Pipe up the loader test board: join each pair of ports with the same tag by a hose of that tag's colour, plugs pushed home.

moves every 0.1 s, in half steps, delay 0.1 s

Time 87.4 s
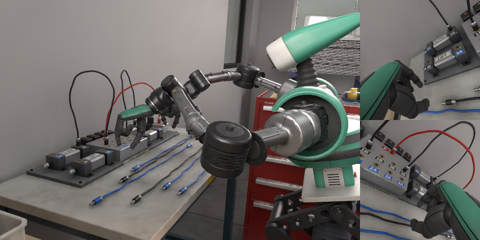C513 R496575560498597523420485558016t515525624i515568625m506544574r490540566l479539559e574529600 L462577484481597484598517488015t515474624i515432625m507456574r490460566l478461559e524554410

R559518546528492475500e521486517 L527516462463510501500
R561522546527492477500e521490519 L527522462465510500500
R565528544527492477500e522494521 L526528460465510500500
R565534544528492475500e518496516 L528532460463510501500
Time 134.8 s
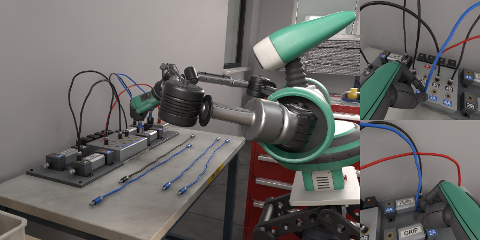C513 R464567598454583469444501583000t515540625i516555627m507545563r490543556l478542551e582542613 L466569548496583556598493517000t516461625i516444627m506457570r490459562l479460556e500536440

R412506484490494491500 L494508553508510499500
R422512486495496498500 L488516549513506505500i501511496e497510528
R434520489501498506500 L482522545520504511500
R447526493505500511500 L478526540522502515500
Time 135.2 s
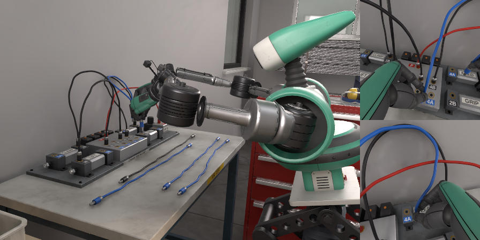C513 R448568594459583462441507580000t515540625i516555627m507545563r490543556l478542551e566543601 L464572558499579561599493511000t515461625i516444626m506457570r490459562l479460556e499539446

R461528495505502511500 L481528528519500514500
R473526499506500508500 L486526519516500511500
R485520500505500507500e493504494 L491520510509500507500
R494514501 L495512504
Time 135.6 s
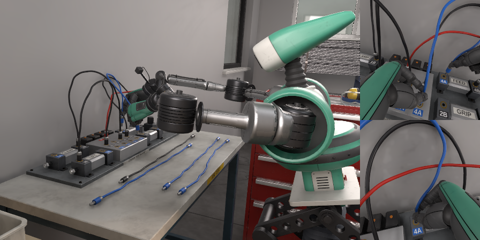C513 R440574594453581466441500581000t515540625i516555627m507545563r490543556l478542551e563545598 L460578565493570571599500510000t515461625i516443626m506457570r490459562l479460556e498545448

R500506500 L500506500503498501500
hold
hold
L500498500
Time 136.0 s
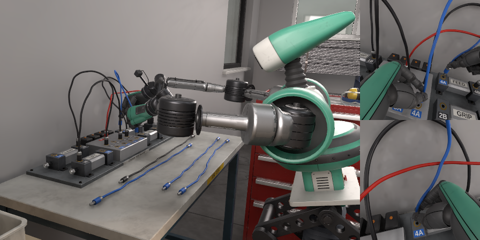C513 R440575594452581466441499581000t515540625i516555627m507545563r490543556l478542551e563546598 L460578565492569572599500511000t515461625i516443626m506457570r490459562l479460556e498545448

hold
hold
hold
R500498500
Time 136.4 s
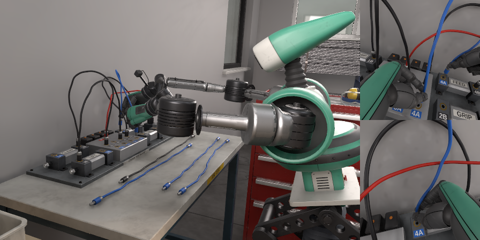C513 R440575594452581466441499581000t515540625i516555627m507545563r490543556l478542551e563546598 L460578565492569572599500511000t515461625i516443626m506457570r490459562l479460556e498545448

hold
hold
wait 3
R506502498 L501502497
R507506497 L502506495
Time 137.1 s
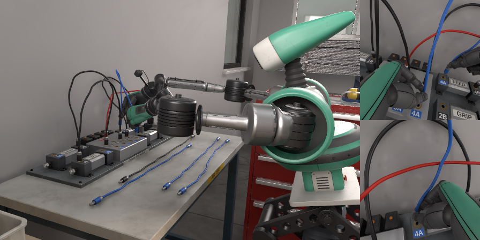C513 R440575594452581466441499581000t515540625i516555627m507545563r490543556l478542551e563546598 L460578565492569572599500511000t515461625i516443626m506457570r490459562l479460556e498546448

R506508498 L502506495
R503506497 L501506497
R502508499 L500508500
R500510500 L500510500
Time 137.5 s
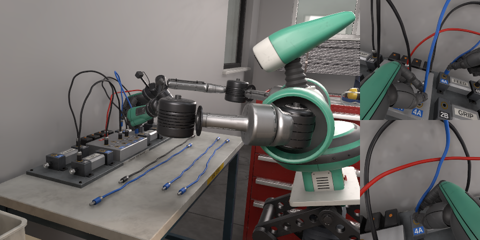C513 R441577593452581466441499581000t515540625i516555627m507545563r490543556l478542551e564547599 L460580564492569572599500511000t515461625i516443626m506457570r490459562l479460556e498547447

R500512500 L500512500
R500512500 L502512499
L502510499
R501508502
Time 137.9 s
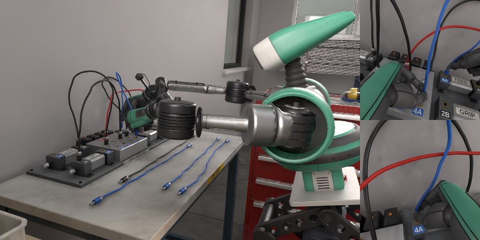C513 R441579593452581466441499581000t515540625i516555627m507545563r490543556l478542551e564547599 L461582564492569572599501511000t515461625i516443626m506457570r490459562l479460556e498548447

hold
L498508501
hold
R498506501
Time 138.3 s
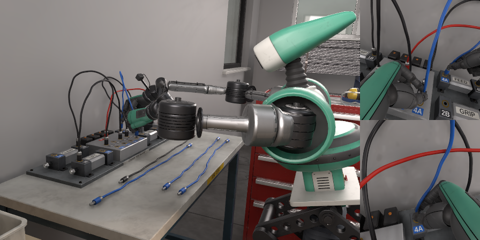C513 R441579593452581466441499581000t515540625i516555627m507545563r490543556l478542551e564548599 L461582564492569572599501511000t515461625i516443626m506457570r490459562l479460556e498548447

R498506501499500498500 L498508501497500499500
R496508502498500496500 L500508500491500500500
R494510502498500494500 L501510502486500502500e501484513
R494510502497500493500 L502510504484500503500
R494514502497500493500 L502512504486500502500
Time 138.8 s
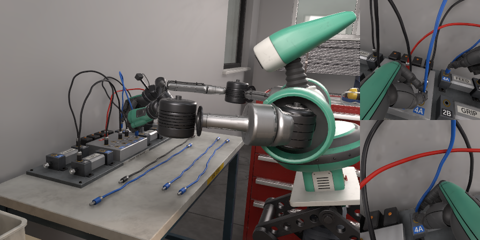C513 R440579593454581464441502581000t515540625i516555627m507545563r490543556l478542551e562547597 L461582564490574567599503511000t515461625i516443626m506457570r490459562l479460556e498545449

R496524502 L501524502489500500500
R496534502 L500536500
R496546500 L499546503
R497556499 L498558501
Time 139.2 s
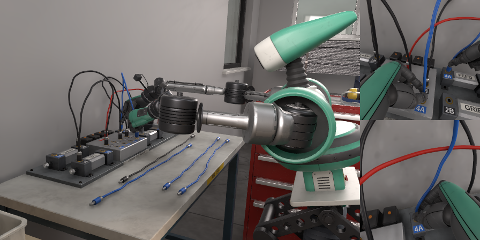C513 R440581593454581464441503581000t515540625i516555627m507545563r490543556l478542551e562549597 L461584564489575565599505510000t516461625i516443626m506457570r490459562l479460556e498546450

R496558502i507465482 L494560502
R494560502t502528488i505470486 L493558505
R494560502t502523491i504475490m500500501r500500501
R494558502t501517494i503481493m500500502r500500502l500499501 L496548506
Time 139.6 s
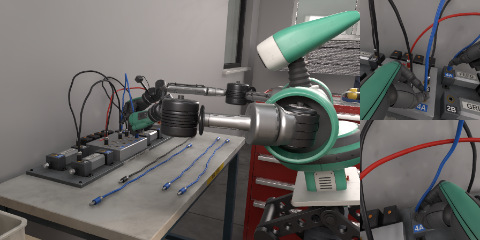C513 R440582593452580464441501581000t516539625i517555627m507545563r490543556l478542551e562550597 L461586563488575566599507511000t521460625i516442627m506457570r490459562l479460556e498548450

R493546503t500512496i501487495m500499504r500499503l501499502 L497536508e500498509
R492530501t499511496i499488496m500499504r500499503l501499503 L495522509
R492512501t497513496m500499504r500499503l501499503 L497508508
R494504502499500494500t500515495i500487495 L497496508
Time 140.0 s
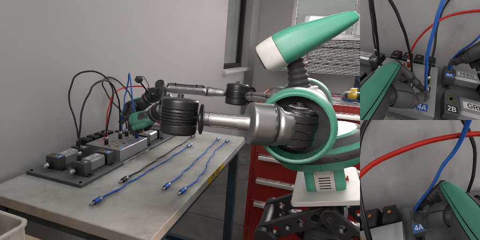C513 R440581593454581464441503581000t516538625i518553626m507544567r490542559l479540554e562549597 L461586563489576565599505511000t520460625i516443626m506457570r490459562l479460556e498546450

R498500501i501486495 L499492507
R498496501t501517495i502484494 L500488504
Rt501517494i502482493
Rt502518494i503481493m500500499
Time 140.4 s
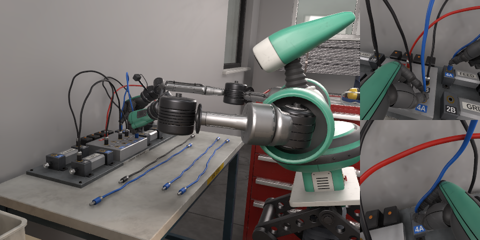C513 R439580594455582463441504581000t514539625i516555626m507543569r490541561l479540555e561549597 L461585564490577563599504511000t518461625i516444626m506457570r490459562l479460556e498545451

Rt502519493i504480492r500500499l500501499 L501492502
Rt502518494m500500497r500501497l500501498
Rm500500497
Ri504480493m500500497l500501498
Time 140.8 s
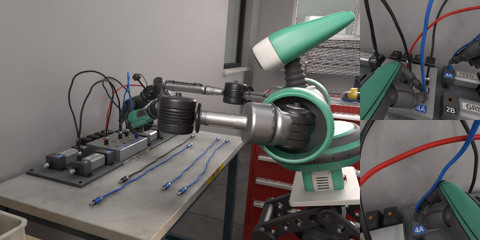C513 R439580594456582463441504581000t514540625i516555627m507544566r490542558l479541553e561548597 L461584564490577563599504511000t518461625i516444626m506457570r490459562l479460556e498545451

Rm500501498r499501498l500501498
R504504500m500501498r499501498
hold
hold
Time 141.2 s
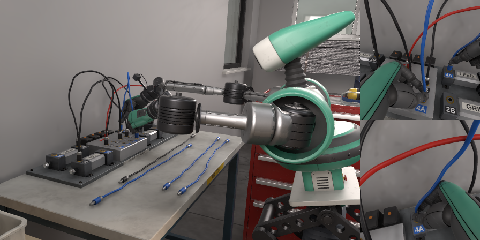C513 R440580594455582463441504581000t515539625i516554626m507545563r489543556l478542551e562548597 L461584564490577563599504511000t518461625i516444626m506457570r490459562l479460556e498545451

Rt502521492i504477491r500500499
Rt503525490i505474489
R500504500t503529487i505470486
R500506500t504531485i506468484
Rt503532485
R502506499499500503500t503533484i506467482e504498505
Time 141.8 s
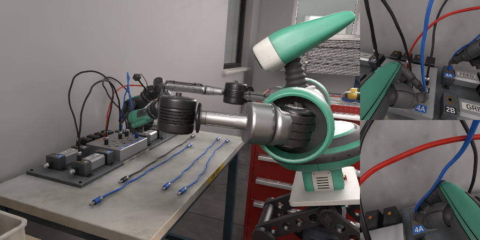C513 R440580594455582463441504581000t515539625i517554626m507545563r490543556l478542551e562548597 L461584564490577563599504511000t518460625i516444626m506457570r490459562l479460556e498545451

R502506499500500504500t504534484i507466482
R503506501501500506500t504534483i507465481
R503506501499500507500
R503506501498500505500
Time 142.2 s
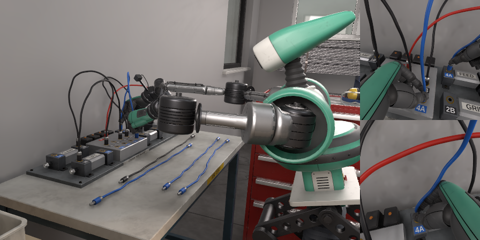C513 R440581594452579463441502581000t515539625i516554626m507545563r490543556l478542551e563549599 L461584564490577563599504511000t518460625i516444626m506457570r490459562l479460556e498545451

R503506501500500504500m500501499
R502506499500500504500
R501506502500500504500
R499508503499500503500
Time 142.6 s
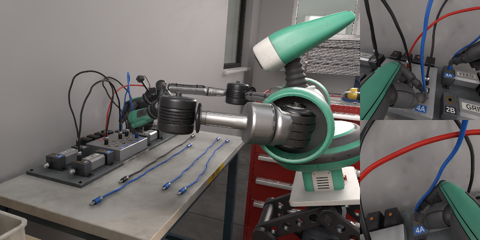C513 R440581594449577462441500581000t515539625i516554626m507545563r490543556l478542551e565549600 L461584564490577563599504511000t518460625i516444626m506457570r490459562l479460556e498545451

R498510501
R499512498
R501514497
R504516498
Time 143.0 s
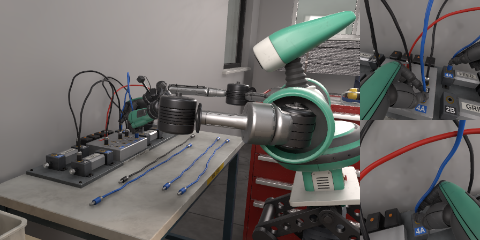C513 R440581594448577462441500581000t515539625i516554626m507546562r490543556l478542551e565550600 L461584564490577563599504511000t518460625i516443626m506457570r490459562l479460556e498545451

R506518499
R505520502
R502532504
R498550501
